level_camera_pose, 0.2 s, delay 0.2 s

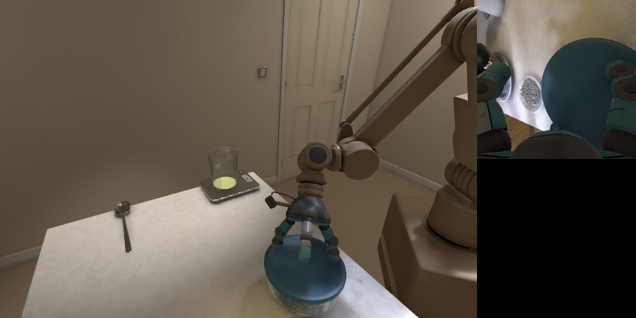R 136 443 411, -19 74 -64, 22 67 71, 127, tips 0 -71 120, 64 37 120, -66 38 119. Camera 582, -1 45 89, 100 3 0
R534611353481574436522567571127t500500500i500500500m500500500

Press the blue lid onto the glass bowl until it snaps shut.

R537593362480574436522567571133t500491499i505503500m495503500
